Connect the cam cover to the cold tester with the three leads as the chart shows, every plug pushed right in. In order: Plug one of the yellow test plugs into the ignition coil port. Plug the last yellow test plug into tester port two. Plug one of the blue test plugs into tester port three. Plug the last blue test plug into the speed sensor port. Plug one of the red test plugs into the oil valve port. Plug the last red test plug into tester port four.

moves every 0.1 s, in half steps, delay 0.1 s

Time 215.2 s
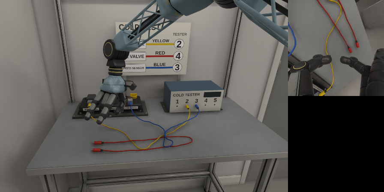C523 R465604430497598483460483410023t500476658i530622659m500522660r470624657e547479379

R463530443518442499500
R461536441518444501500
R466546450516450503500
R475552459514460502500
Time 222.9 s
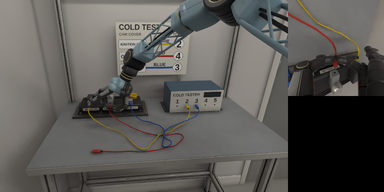C523 R457610460453588495412453489004t500484657i530595676m500511659r470595676e558491390

R498500512
R498498512498502500500
R498498512
R498498512
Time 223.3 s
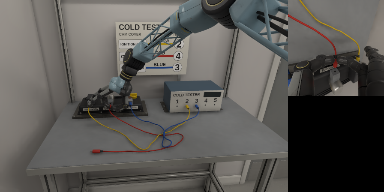C523 R457610462454588494412453491004t500484657i530595676m500511659r470595676e557493390

R498500512
R498500512
R500500512
R500500512
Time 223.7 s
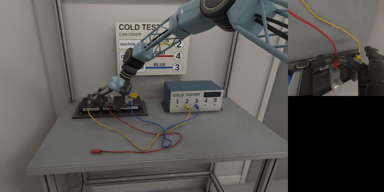C523 R457610465454588494412453491004t500484657i530595676m500511659r470595676e556495391

R500500514
R500500498
hold
hold
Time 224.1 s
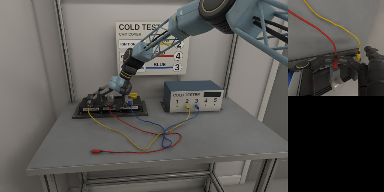C523 R457610465453588495412453491004t500484657i530595676m500511659r470595676e556495391

hold
hold
hold
R500500502
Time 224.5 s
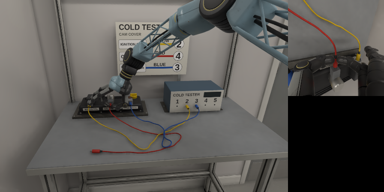C523 R457610465453588495412453491004t500484657i530595676m500512659r470595676e556495391

R499500508
R500498512
R499498516
R499498518
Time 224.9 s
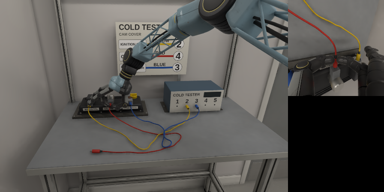C523 R456610466454588494412453491004t500484657i530595676m500511659r470595676e556496391

R498498522
hold
hold
hold
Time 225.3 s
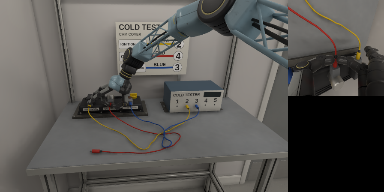C523 R456610467454588494412453491004t500484657i530595676m500511659r470595676e555497392

hold
R501500508t500509495m500485491
R503498505t500499500m500499500
Rm500500501
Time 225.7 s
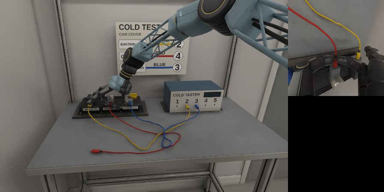C523 R456609467453588495412453491005t500484657i530595676m500512659r470595676e556497392

R503498505t500499500m500501500
R504498501t500499500
R507492497m500501499
R509486495t500495500i500502499m500504499r500502499
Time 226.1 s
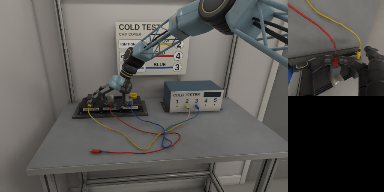C523 R457609467453588495412453491008t500482657i530595676m500514660r470595676e556496392

R510482491t500492500i500515491m500510499r500515492
R507480485500498500500t500494501i500520488m500509500r500520489
R502476476500494500500i500520487m500506501
R501468458501484496500i500515490r500515490
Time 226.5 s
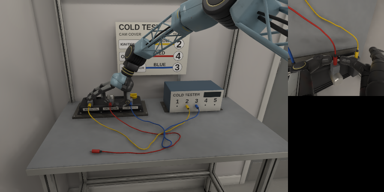C523 R459605464453588494412453489022t500476657i530612666m500522659r470612667e558491390

R502460440504470490500i500511492m500500501r500512491
R501466421504458487500i500508494
R501478413507450485500r500505496
R499494413509444483500
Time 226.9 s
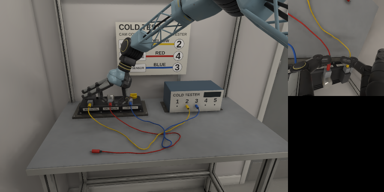C523 R459598450463592487415460465023t500476658i530624658m500522660r470623658e558482385

R496502414511442484500
R496508416513442484500r500502498
R496512418515442486500
R497514422514442488500i500501499
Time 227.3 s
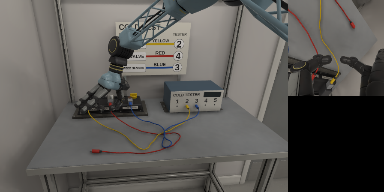C523 R459600433478596484434473430023t500476658i530624658m500522660r470623659e553477380

R497518422516442491500
R497524420518442491500
R496524416517444493500
R496530414517444495500
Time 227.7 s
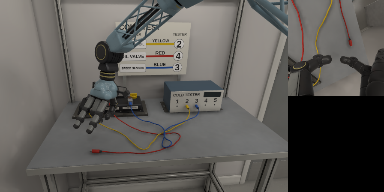C523 R458604416490599489467486407023t500476658i530623658m500522660r470623659e548471374

R498538416516446499500
R499548425514454500500
R500554439512464500500
R500548465508478499500
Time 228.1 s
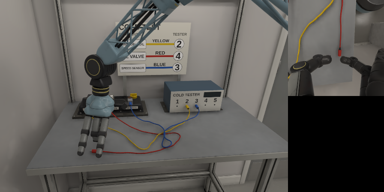C523 R458614401492600497500497400023t500476658i530623658m500522660r470623659e544468370

R500534486
R500518498
hold
hold
